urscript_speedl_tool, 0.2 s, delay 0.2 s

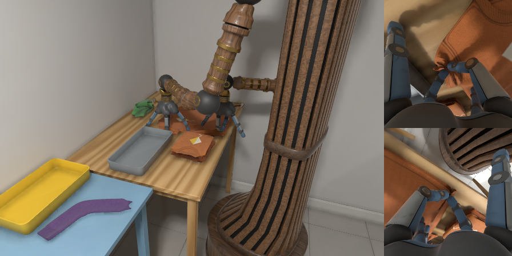R 182 746 1388, 0 100 0, -52 0 -85, 0, tips 0 -10 174, 129 0 171, 0 8 173, -125 0 173. L -129 766 1431, 0 100 0, -1 0 100, 1, tips 0 11 174, 129 0 171, 0 -10 173, -118 0 176. Base. Camera 1580, 1 47 88, 100 -2 0

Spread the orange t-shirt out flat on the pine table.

speedl(in_tool([-0.005, -0.001, -0.005, 0.00, 0.00, 0.00]), a=5) # right
rq_move(255) # right
set_thumb([0.000, 0.000, 0.000]) # right
set_index([0.000, 0.000, 0.000]) # right
set_middle([0.000, 0.000, 0.000]) # right
set_ring([0.000, 0.000, 0.000]) # right
speedl(in_tool([-0.001, 0.000, -0.024, 0.00, 0.00, 0.00]), a=5) # left
rq_move(255) # left
set_thumb([0.000, 0.000, 0.000]) # left
set_index([0.000, 0.000, 0.000]) # left
set_middle([0.000, 0.000, 0.000]) # left
set_ring([0.000, 0.000, 0.000]) # left
set_base([0.000, 0.000, 0.00])
